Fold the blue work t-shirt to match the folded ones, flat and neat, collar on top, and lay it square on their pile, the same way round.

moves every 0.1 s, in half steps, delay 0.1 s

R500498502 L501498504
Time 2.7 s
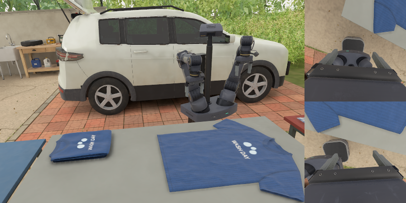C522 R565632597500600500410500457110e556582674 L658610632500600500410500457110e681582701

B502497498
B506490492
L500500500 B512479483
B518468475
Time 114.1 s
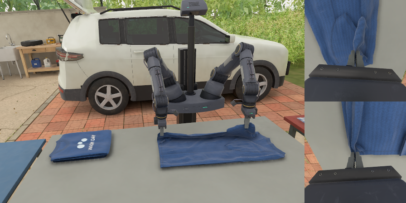C522 R506674540499599513506513401003e497561589 L628661528500600500513500599004e641561595

R501510494504500500500 L501530474500510500500
R501510494 L502532474498512500500
R500510496502502500500 L504536476498512500500
R500512496 L502536480498510502500
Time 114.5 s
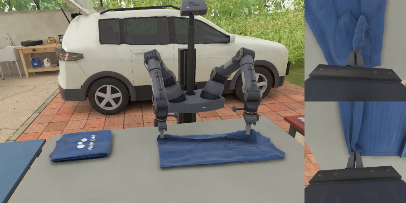C522 R506677538499599515506515401003e497564586 L629668521500600500521500598004e640569589

R500512498502500500500 L502536484500510500500
R502512498502500500500 L501536486500510500500
R502510498 L501532490500510500500
R500508500502502502500 L501526492
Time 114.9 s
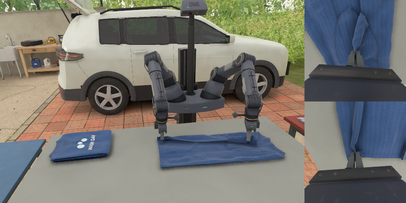C522 R506679538499599516505516401003e497566584 L629676518500600500528500596004e640576584

R500506502 L500520496498506500500
R500504502 L502514498
L502506502500502500500
hold
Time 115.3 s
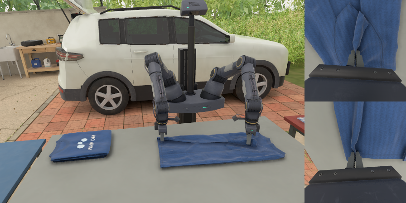C522 R506681537498599517504517402003e498568583 L629680517500600500531500595004e640579583

L500498502
hold
R502498500
R502498498502500498500 L500498502504502498500
R502498496506500499500 L500498502506502499500
R501500494510500501500 L500498500510500497500
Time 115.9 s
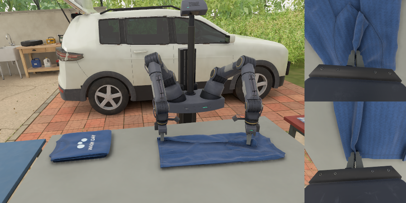C522 R506681537498598517504517402003e498568582 L629680517500600501531499595004e640580582

R499498490512500501500 L500498500515500495500
R499498486516500500500 L500498500521500492500
R502498484516500500500 L500498500523500492500
R501498486516500502500 L500498500521500492500
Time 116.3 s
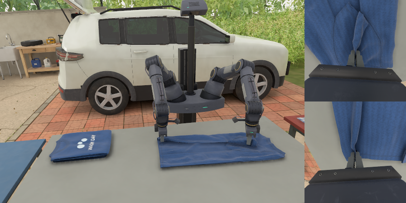C522 R506681535498597526504526404003e499573579 L629680516504599511531488594004e637586579

R501498488514500501500 L502498502517500494500
R501498492510500499500 L502496504513500495500
R503498494506500499515 L500496502510500497514
R501494494504500500500 L500496502
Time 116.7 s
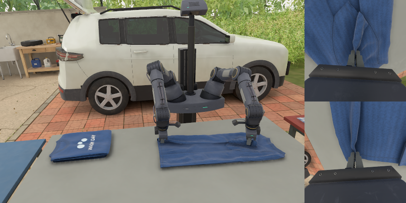C522 R506681532498593536505536407003e501579574 L629680516508597524530475592004e632595575

R503492490502500500533 L500494500502500500532
R501490486 L500490500
R502488484500500500538 L500488500500500500539
R502486482 L500486500
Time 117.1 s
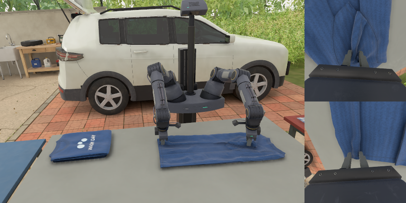C522 R507680529499593537504537407031e501581573 L629679516508596527530472591030e631597575

R502486484500500500515 L500484500500500500516
R501482488 L500482500
R501478494 L500478500
R502468498 L500468502
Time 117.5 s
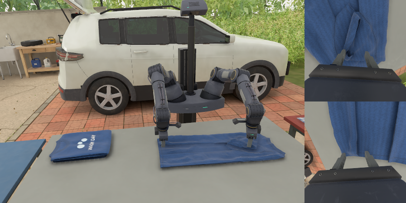C522 R507677526499593538505538407060e502583572 L629676515508596527530472591061e630597575

R502458502 L500460504
R501452508 L502454504
R499454512 L502454504
R499470510 L502470504
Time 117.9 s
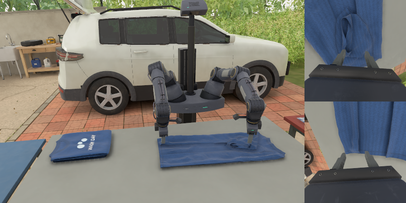C522 R507669526499593537505537407060e502579574 L629668515508596527530472591061e630593576

L500488504
R502498502
hold
hold
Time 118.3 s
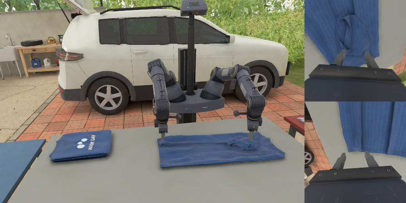C522 R507666526499593537505537407060e502576575 L629665515508596527530472591061e630591576

hold
L502498504
L501498506
hold
hold
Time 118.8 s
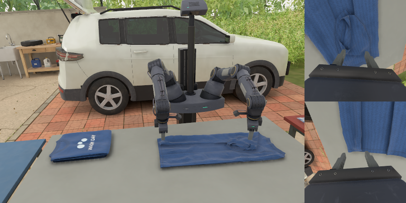C522 R507666526499593537504537407060e502576575 L629665515508596527530472591061e630591576

hold
R500494502 L502494502
R500482502e506484497 L502482502e496486498
R502464502e506466497 L502464502e496468498
R502450502e504454496 L500450504e496456498
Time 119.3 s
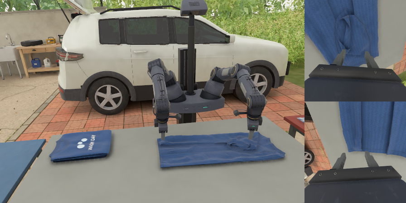C522 R507664526499593538504538407060e503575575 L629663515508596527530472591061e630589576

R502450502e502458498 L500452504e498458498
R500456502e502462496 L500458502e498464498
R502470502e502474496 L500470502e498478500
Re500492498
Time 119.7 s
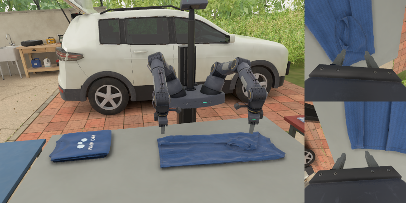C522 R507654526499593537504537407060e503565575 L629654515508596527530472591061e630579576

hold
R500498502
hold
hold
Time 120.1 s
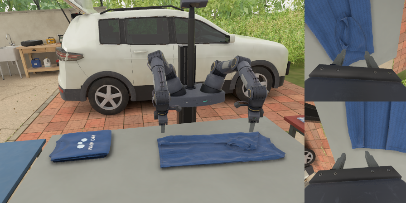C522 R507653526499593537505537407060e503564575 L629652515508596527530472591061e630578576

B501499500
B504493500
B508484500
B514473500
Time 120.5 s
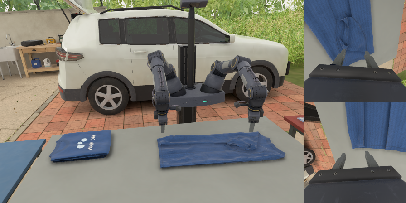C522 R506653526498593537504537407060e502564575 L628652515508596527530472591061e629578576

B519463500
B523456500
B527449500
B530443500
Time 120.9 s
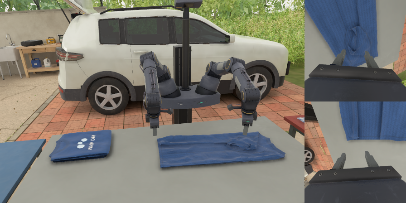C522 R493653517498593537504537407060e489564566 L615652506508596527530472591061e616578567

B531440500
B532438500
B533437500
B531440500
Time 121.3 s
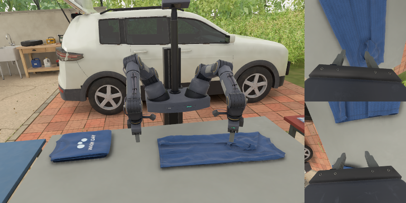C522 R470653502498593537504537407060e466564551 L592652491508596527530472591061e593578552

B530442499
B528447499
B525454500
B520462500
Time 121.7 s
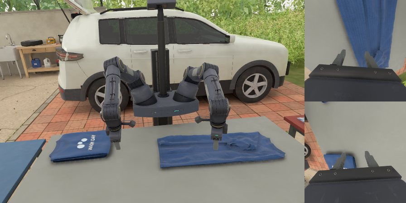C522 R447653488499593537504537407060e443564537 L569652476509596527530472591061e570578537

B515471500
B511479500
B505490500
hold
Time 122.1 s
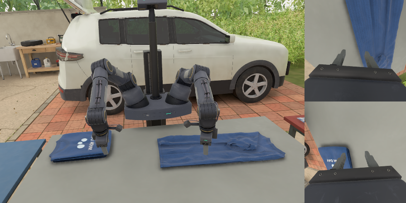C522 R435653480499593537504537407060e431563529 L556652468509596527530472591061e558578530

hold
hold
hold
hold
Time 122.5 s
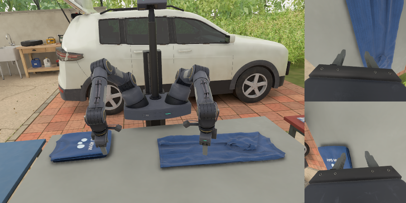C522 R434653480499593537504537407060e430564528 L556652468508596527530472591061e557578529

hold
hold
R509498511498500498500 L489498507498498498500
R520498522496500498500 L477500510498498496497
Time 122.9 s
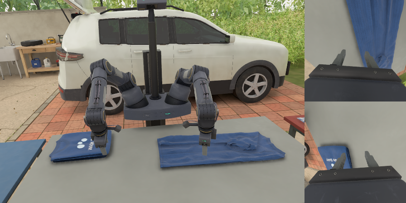C522 R434653479499593537504537407060e430564528 L556652468509596527530472591061e557578529

R531498533494500495500 L462500515497496494500
R540500540493502493497 L452500518495494491500
R551500551489502491500 L438500518493494489500
R561500560487502489500 L430504521493492489500
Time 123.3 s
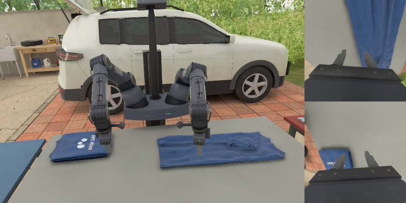C522 R440653485502594534505534406060e429558532 L549652470512596525526473593058e554574530

R564502562487502487500 L429506523493492487500
R565502560487502487500 L434508522493492487496
R565502560487500489500 L436510520493492487500
R565502558487502489497 L440510518493490487500
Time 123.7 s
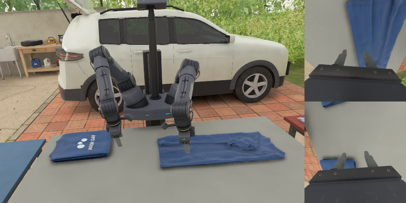C522 R452654497510596525506525403057e428548541 L534654474519596521519475595054e544569532

R563504556489502489500 L446512517493490487500
R563506556489502489500 L448514515493492487500
R561506554487500489500 L454516516493492487500
R563506554487500487497 L456518516493492487496
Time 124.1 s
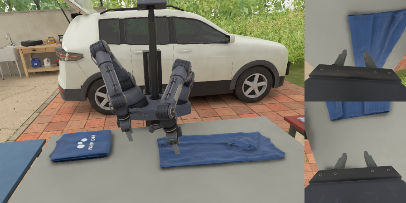C522 R465655509518597517507516401054e428542547 L523657477527595518510479597054e534570534

R563506554487502487500 L462518515493492487500
R563508552489502489500 L465520511493492487494
R563508552487502489500 L469520509493492485500
R564510550487502487497 L475522510493490485495
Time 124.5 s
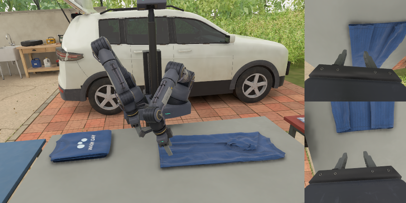C522 R478657519526596508507506400051e430539550 L514661480535593515503483598051e525573535

R565514552489502485500 L479522508493492487500
R571520557494502483500 L485524507493492487500
R573528557496502482500 L489524505493492487500
R573536555496502482495 L493526505493492487500
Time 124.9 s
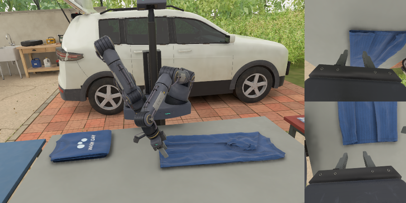C522 R492660530536593500505498400048e435538549 L509666481543589514495487599046e518579535

R564544548494502481500 L498530504495494491500
R551548537494504483500 L502534502497496494497
R530550523495504487500 L504536502
R513546509497502492500 L502536502
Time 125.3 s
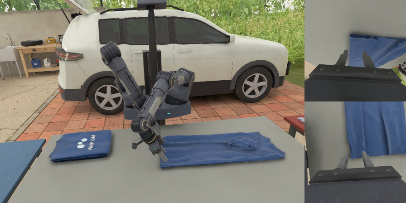C522 R504669540547588496503494400043e444547538 L508672481549586513489491599046e514586535

R504538502 L500528502
R502530500 L500520502
R502518502 L502510502
hold
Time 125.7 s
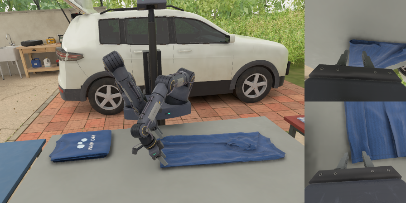C522 R506678541551586494502492400043e447556530 L508678481549586513489492599043e513591535

hold
hold
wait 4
R502498500
hold
